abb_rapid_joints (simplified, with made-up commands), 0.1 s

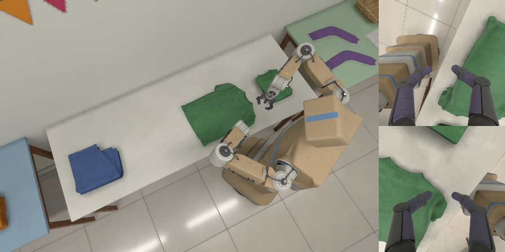R joints 104 22 -111 123 -70 2 8, 307 -178 112, 0 0 -100, -100 -1 0, 40, tips 0 -29 146, 0 28 146. L joints 105 22 -111 121 -70 2 8, 310 172 112, 0 0 -100, 100 0 0, 40, tips 0 28 146, 0 -28 147. Torso joints 497. Base. Camera 264 604 1512, 23 -24 -94, -77 -64 -2
T_ROB_R: MoveAbsJ [104.5,22.5,-110.9,122.9,-70.1,1.7,8.2], v10, fine, tool0;
T_ROB_R: g_MoveTo 40.2;
T_ROB_R: Set_thumb [0.0,-28.5,145.8];
T_ROB_R: Set_index [0.0,28.2,146.5];
T_ROB_L: MoveAbsJ [104.6,21.7,-111.2,121.4,-69.5,2.4,8.1], v10, fine, tool0;
T_ROB_L: g_MoveTo 39.9;
T_ROB_L: Set_thumb [0.0,28.4,145.8];
T_ROB_L: Set_index [0.0,-28.2,146.6];
Set_torso [497.4];
Set_base [0.0,0.0,0.0];

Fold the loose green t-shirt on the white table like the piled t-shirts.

T_ROB_R: MoveAbsJ [104.5,22.5,-111.0,122.8,-70.1,1.7,8.1], v150, fine, tool0;
T_ROB_R: g_MoveTo 40.3;
T_ROB_R: Set_thumb [0.0,-28.6,145.8];
T_ROB_R: Set_index [0.0,28.3,146.4];
T_ROB_L: MoveAbsJ [104.6,21.6,-111.2,121.4,-69.5,2.4,8.2], v200, fine, tool0;
T_ROB_L: g_MoveTo 40.0;
T_ROB_L: Set_index [0.0,-28.3,146.5];
Set_base [15.6,55.7,-5.9];
